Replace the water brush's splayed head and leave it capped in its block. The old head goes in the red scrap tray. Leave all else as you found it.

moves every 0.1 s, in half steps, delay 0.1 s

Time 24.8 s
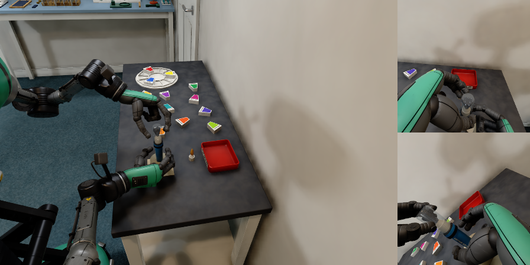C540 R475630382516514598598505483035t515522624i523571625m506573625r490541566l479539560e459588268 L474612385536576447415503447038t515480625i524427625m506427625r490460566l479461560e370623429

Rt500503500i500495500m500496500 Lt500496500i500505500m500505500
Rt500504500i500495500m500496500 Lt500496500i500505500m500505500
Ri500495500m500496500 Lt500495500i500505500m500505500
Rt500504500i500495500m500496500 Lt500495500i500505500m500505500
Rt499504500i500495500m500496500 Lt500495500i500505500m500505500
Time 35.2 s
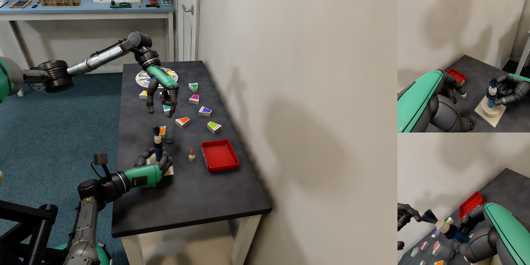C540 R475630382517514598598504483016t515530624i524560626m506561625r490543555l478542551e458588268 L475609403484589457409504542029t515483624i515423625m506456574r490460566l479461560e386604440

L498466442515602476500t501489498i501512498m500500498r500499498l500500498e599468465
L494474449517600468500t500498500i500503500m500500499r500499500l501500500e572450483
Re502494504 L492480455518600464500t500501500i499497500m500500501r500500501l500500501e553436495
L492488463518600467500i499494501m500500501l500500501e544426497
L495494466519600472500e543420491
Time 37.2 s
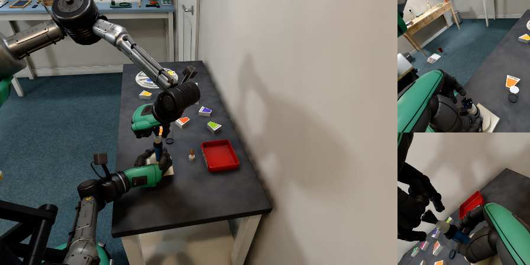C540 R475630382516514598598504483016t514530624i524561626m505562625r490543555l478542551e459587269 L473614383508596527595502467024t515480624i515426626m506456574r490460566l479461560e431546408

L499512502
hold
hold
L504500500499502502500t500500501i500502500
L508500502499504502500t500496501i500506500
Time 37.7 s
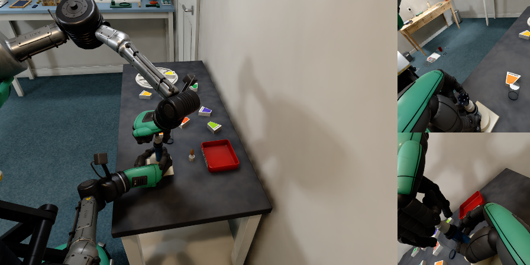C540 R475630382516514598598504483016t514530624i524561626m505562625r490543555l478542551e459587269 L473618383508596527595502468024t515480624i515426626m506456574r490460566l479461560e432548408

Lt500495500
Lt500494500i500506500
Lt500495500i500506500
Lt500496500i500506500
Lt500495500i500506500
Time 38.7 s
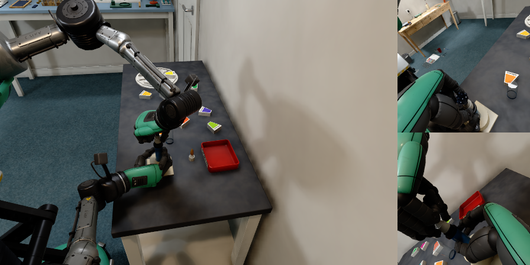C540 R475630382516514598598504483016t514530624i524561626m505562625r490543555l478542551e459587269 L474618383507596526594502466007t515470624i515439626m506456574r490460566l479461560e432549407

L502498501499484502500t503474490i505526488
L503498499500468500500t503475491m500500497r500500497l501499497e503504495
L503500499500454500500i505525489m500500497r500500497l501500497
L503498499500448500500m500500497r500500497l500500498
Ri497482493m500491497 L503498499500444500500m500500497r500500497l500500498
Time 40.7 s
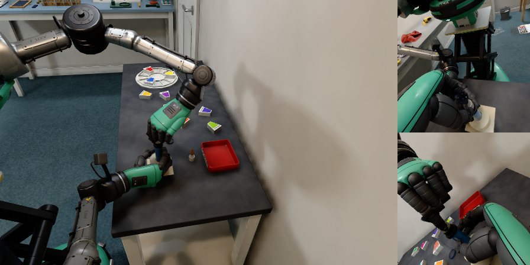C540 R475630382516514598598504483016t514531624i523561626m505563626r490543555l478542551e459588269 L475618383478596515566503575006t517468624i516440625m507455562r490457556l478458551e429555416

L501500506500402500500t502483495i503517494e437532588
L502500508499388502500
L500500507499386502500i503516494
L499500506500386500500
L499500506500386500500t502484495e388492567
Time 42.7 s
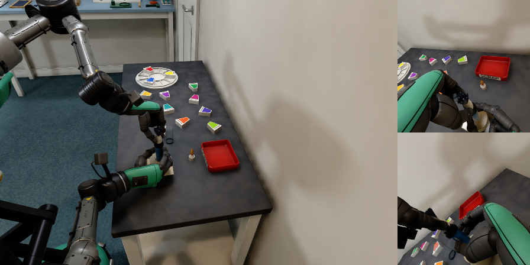C540 R475630382517514598598504483016t514531624i523561626m505562626r490543555l478542551e459587269 L475617384526596487452502412006t516469624i516440626m507455562r490457556l478458551e403551440

L499500494503416502500
L500500496503444502500
L499498497501472503500
hold
hold
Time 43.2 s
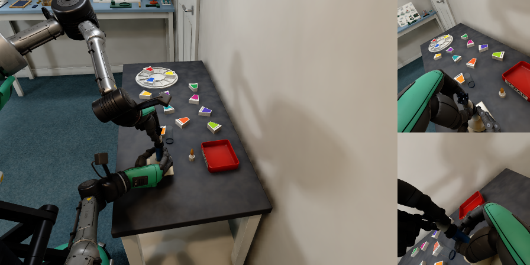C540 R475630382516514598598505483016t515531624i523561626m505562626r490543555l478542551e459588269 L474617384528596503504502400006t515468624i516440626m507455562r490457556l478458551e420550426

L500500500
Lt502490497i501509497
L500500500500502500500t500498500i500502500
L501500503500510500500t500501500i500499500
L501500503500530500500t500501500i500499500
L502500504500556500500t501502500i500498500
L501500506500586500500t501502500i500497500e424502566
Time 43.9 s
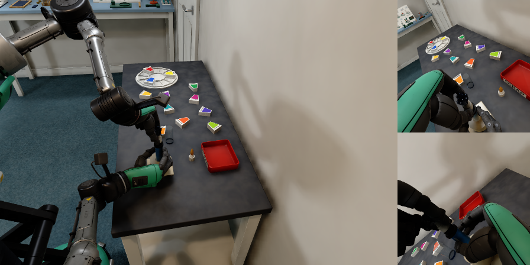C540 R475630382516514598598504483016t515531624i523561626m505562626r490543555l478542551e459588269 L475617384528596501495503400009t515471625i516438626m507455562r490457556l478458551e418550428

L501500506498608499500t501507500i500492500m500501503r500502502l500501502
L501500506498618499500t500506499m500501504r500501503l500501503e373526581
L502502504500616500500t499503500m500501508r500502507l501502506
L504500500499608497500t499499500i499499499m500501507l500500504
L506498501498600499500m500500506l500500502
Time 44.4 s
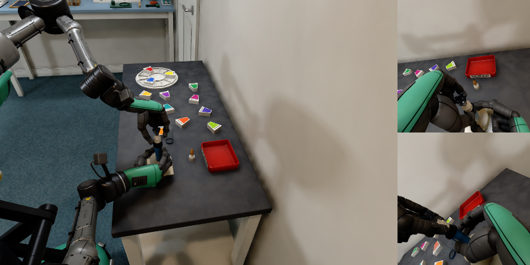C540 R475630382516514598598504483016t514530624i523561626m505562625r490543555l478542551e459587269 L475618384517596479418502443019t515477624i516430626m507456567r490459560l478460554e393555445

Re500502500 L503500502498590499500t500499500m500500502r500500502l500500502e451518515
Ri498482493m500491497 L504498500498582499500m499500502r500500502
L506498501498576499500r500500502
Re500500500 L507498500498574499500m500500502r500500502l501500501e514516499
L506500499498576499500e528528496
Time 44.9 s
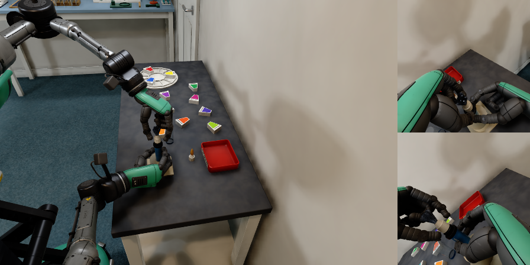C540 R475630382516514598598504483016t514530624i524560626m506562626r490543555l478542551e459588269 L475617384497596473402502517017t515476624i515430625m506457573r490460565l478460558e382559449

L504500498498578499500l500500501e543534491
L504500498498586499500e562534484
L503498495498602499500l500501501
L501502494500614500500
L502496492499620497500
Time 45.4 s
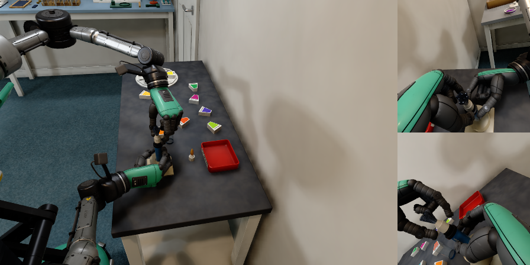C540 R475630382516514598598504483016t515530624i524560626m506562626r490543555l478542551e459587269 L475618384479596481440503580017t515476624i515430625m507457574r490460566l478461559e396567446

L500498493500620500500e615502423
L500500493500620500500
L499498494501620498500e594484408
L496500495503620499500
L495496497504620498500e563480417
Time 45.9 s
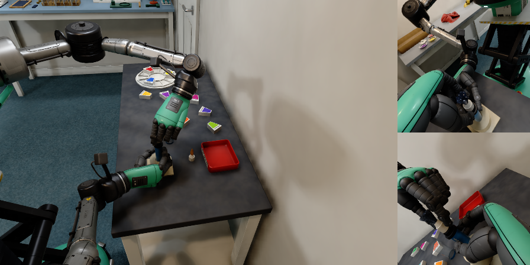C540 R475630382516514598598505483016t515530624i524560626m506562626r490543555l478542551e459587269 L475618383474596506540505592017t515476624i515430625m507457574r490460566l478461560e423568427

L495498497503620499500e544456424
L496498500504620498500e533428431
L494498501504620498500e515426448
L495496504504608498500e501434468
L497496505503586499500e495448481
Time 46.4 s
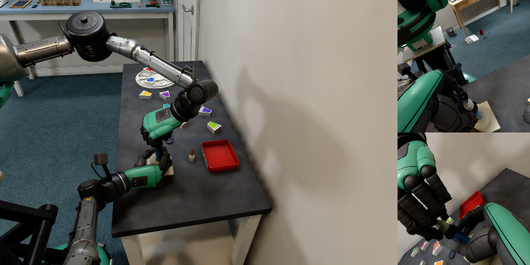C540 R475630382516514598598505483016t515530624i524560626m506562626r490543555l478542551e459588269 L474618383495597525599503510017t515476624i515430625m507457574r490460566l478461560e433556410

L498498503503554499500
L501500503500524500500
L501500503500506500500
hold
hold
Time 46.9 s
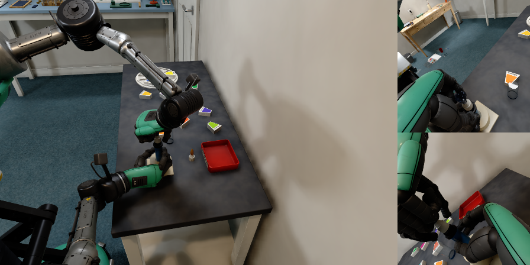C540 R475630382516514598598505483016t515530624i524560626m506562626r490543555l478542551e459587269 L474617383506596526594503467017t515476624i515430625m507457574r490460566l478461560e432549407

L500500500
Lt500497500i500502500
L500502500503502499500t500495500i500504500
Lt500495500i500504500
L497502501503502499500t500495500i500504500
Lt500496500i500504500
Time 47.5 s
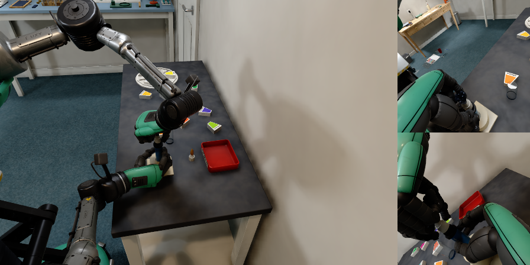C540 R475630382516514598598505483016t515530624i524560626m506562626r490543555l478542551e459587269 L474617383507596527594503467011t515471624i515434625m507457574r490460566l478461560e432549407

L500500500t500496500i500504500
Lt500501500i501505500
Li501505500
Lt500494498i500504498m500500499
Lt501487496i501507497m500500497r500500497l501500497
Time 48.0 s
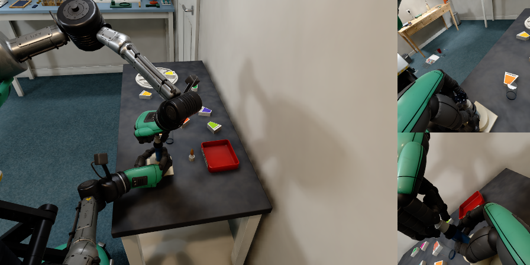C540 R475630382516514598598505483016t515530624i524560626m506562626r490543555l478542551e459587269 L474618383507596528594503466008t515470625i516439626m507457574r490460566l478461560e432549407

L500500500500496500500t501488497i501506498
L500498500500476500500t501490498i501507498m500500497r500500497
L503498499500450500500i501508498m500500497r500500497l501499497
L504500500498420499500m500500497e506518501
L506500501498396499500t501490497i501510497m500500497r500500497l500499498
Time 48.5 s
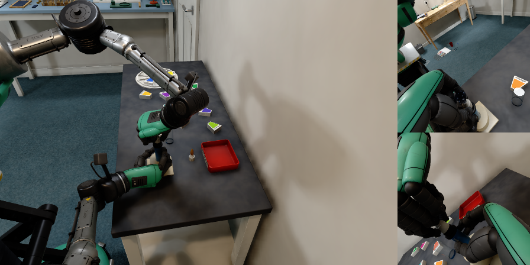C540 R475630382516514598598505483016t515530624i524560626m506562626r490543555l478542551e459587269 L474618383500596529599503490005t515467624i516438625m507456570r490460562l479461555e433551407

L506500501499384497500t501488496i501511496m500500497r500500497l500500498e489518533
L505500503498382499500t502487496i502512496m500500497l500500498
L504500505498382499500t502485495i502514495m500500497r500499498l500499498
L504500505498380499500m500500497
L503500507499380497500m500499498r500499499l500499499e424520601
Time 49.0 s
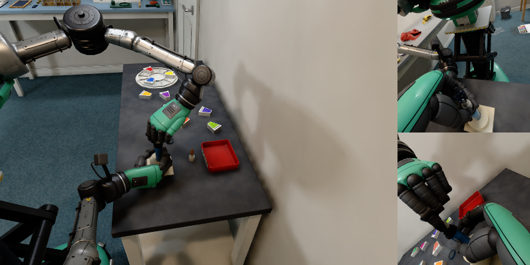C540 R475630382516514598598505483016t515530624i524560626m506562626r490543555l478542551e459588269 L475618383477596515560502580005t515467624i515439625m507456565r490460558l479459552e429556417

L501500506499382497500m500499498r499499499l500499499
L500500507498382499500
L501500506498380499500e389490577
L500500504498382499500i502513496r500499499
L500500504499386497500
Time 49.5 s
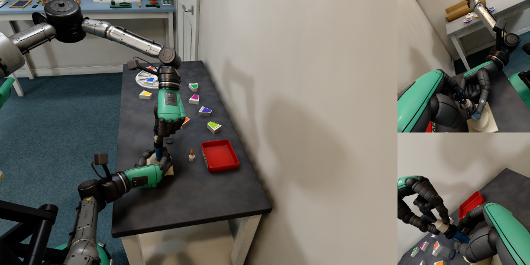C540 R475630382516514598598505483016t515530624i524560626m506562626r490543555l478542551e459587269 L475617384476596488459502591005t516467624i515439625m507455563r490459557l478458551e405558440

L498500503499402497500e417484529
L499500502498418499500
L500500500498428499500e457486509
L498500499500430500500e466504510
L497500501500430500500e475522510
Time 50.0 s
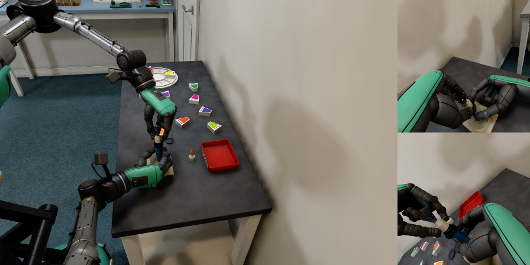C540 R475630382516514598598505483016t515530624i524561626m506562626r490543555l478542551e459587269 L475617384493596474407503536005t515467624i516439625m507455563r490458556l478458551e385554448

L499500502500428500500e487530510
Rt503526490m500490496 L499500502500426500500
L499500502501418498500
L500500500501408498500e556474481
L500498500501398498500
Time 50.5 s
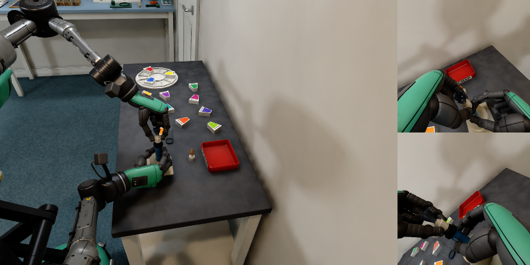C540 R475630382516514598598505483016t515530624i524560626m506562626r490543555l478542551e459587269 L474618384511596475405503470005t515467624i515439625m507455563r490458556l478458551e384558449

L498498499500388500500e615452442
L498498496500380500500
L498498496503378499500e631466405
L499498494503394502500
L499498494503416502500
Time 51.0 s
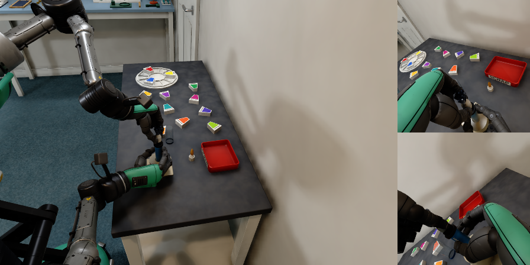C540 R475630382516514598598505483016t516530624i525560626m506562626r490543555l478542551e459587269 L474618384529596495473503404005t514467624i515439625m507455563r490458556l478458551e410549434

L499498497502446501500
hold
hold
Lt504485495r500499500
hold
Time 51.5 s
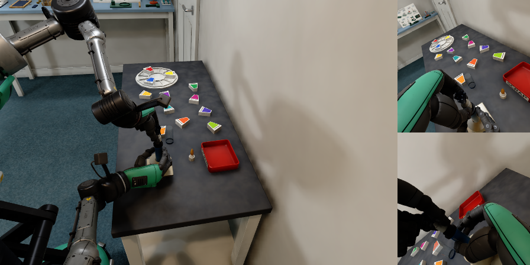C540 R475630382516514598598505483016t516530624i525560626m506562626r490543555l478542551e459588269 L474617384529596505504504400005t514467624i515439625m507455563r490458556l478458551e421549425

Lt503489497i501509497
Lt500497499i500503499r500501500
L499498502500508500500t499501500i500499500
L499498502499526502500t500501500i500499500
L501500503499550502500t500501500i500498500e460492539
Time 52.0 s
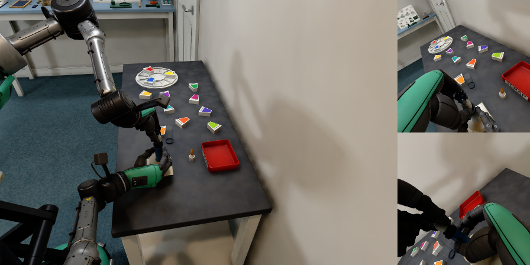C540 R475630382516514598598505483016t516530624i525560626m506562626r490543555l478542551e459588269 L474617384528596504500504400008t514469624i515437625m507455563r490458556l478458551e420549426

L501500506500582500500t500502500i500498500
L502500508500606500500t500506500i500495500m500500502r500500502l500501501e397506580
L501502506502616501500t501506500m500501506r500500504l500502504
L502500504500618500500t501505499i500497500m500502507r500501503l500501503
L503500502500610500500t501502500i500498500m499501507r500501506l501501505
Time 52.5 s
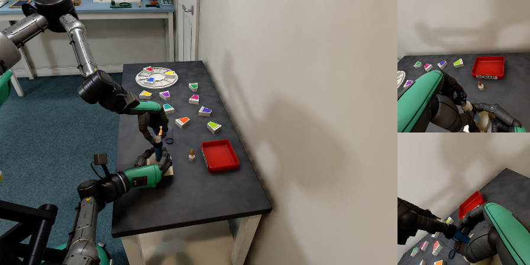C540 R475630382516514598598504483016t515530624i525560626m506562626r490543555l478542551e459587269 L475618384521596483427504431016t515475624i515432625m507456567r490458559l478460554e401551441

L503498502500600500500t500499500m499500505l501501504e415534532
L504500500500590500500t500499500m500500502r500500504l501501504
L506498499498582499500m500500502r500500502l500500502
L504500500497576501500m500499502r500500502
L504498500499576502500l500500501e511514502
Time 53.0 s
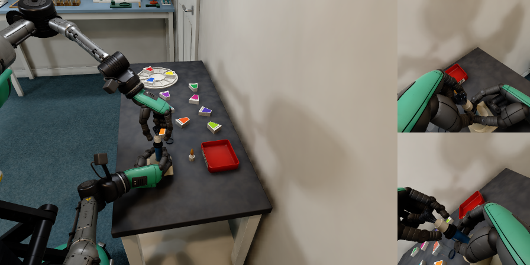C540 R475630382516514598598505483016t515530624i525560626m506562626r490543555l478542551e459587269 L475617384501597474400503507017t515476624i515430625m506457573r490459565l479461559e382558449

Re500502500 L506498499500576500500e525528497
L506500499500578500500e539538494
L504500498500586500500e558540486
L503500495499602502500
L501500494497614501500
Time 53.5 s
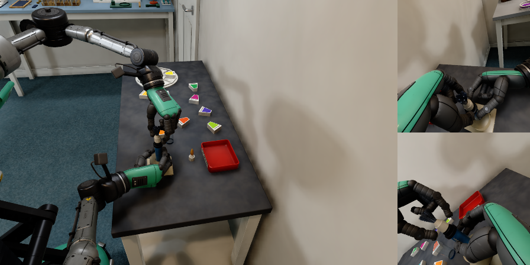C540 R475630382516514598598504483016t515530624i525560626m506562626r490543555l478542551e459588269 L475617384483597480429502570017t515476624i515430625m506456574r490459566l479461560e390565448

L502498492497620501500
L501498491500620500500e612504428
L500498493502620501500e609496414
L499500494502620501500e596488409
L496500495502620501500
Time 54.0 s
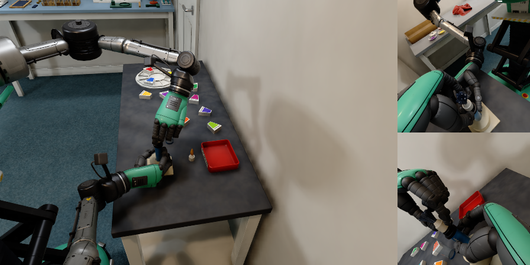C540 R475630382516514598598505483016t515530624i525560626m506562626r490543555l478542551e459588269 L475617383473596504526503597017t515476624i515430625m506456574r490459566l479461560e417568433

L495498497504620500500e564482415
L495496497504620500500e548456422
L497496498503620499500e534430429
L494498501503618499500e519428446
L496498502503610499500e502428462
